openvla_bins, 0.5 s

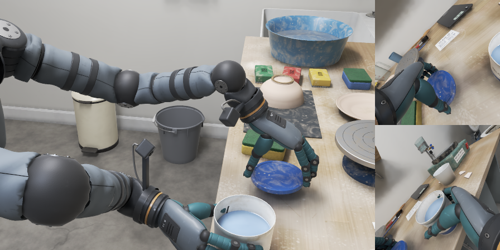R 91 171 692, 95 10 29, 21 49 -85, 95, tips 14 -14 122, 21 96 125, 4 96 125, -13 96 122, -28 91 108. L 180 100 834, 4 87 49, -97 -9 24, 96, tips 15 14 122, 21 -98 125, 4 -100 125, -13 -97 121, -28 -95 107. Camera 1442, 0 -87 -50

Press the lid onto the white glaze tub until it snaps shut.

128 128 128 128 128 128 214 128 128 128 128 128 128 128 128 128 128 128 128 128 128 128 107 95 66 130 178 159 223 127 129 128 128 128 128 128 128 128 128 129 128 128 128 128
